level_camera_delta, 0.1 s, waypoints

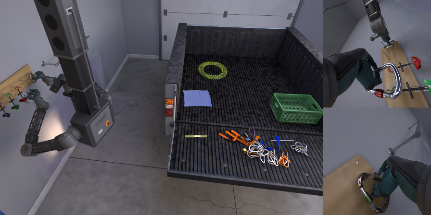R -1264 1023 1724, -99 13 -4, -7 -18 98, 15, tips 17 26 106, 17 67 108, 7 44 71, -10 40 64. L -1132 994 1384, -99 -1 15, -14 28 -95, 0, tips 18 -35 106, 19 -55 107, 6 -44 63, -10 -43 55. Base. Camera 1517, -1 64 77, 100 1 0

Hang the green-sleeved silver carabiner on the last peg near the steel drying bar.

R504500498500500500499t500501500i500500500m500499503r500501502 L500500500500500499501t500486494i504516487m500500500r500500500 B500500501
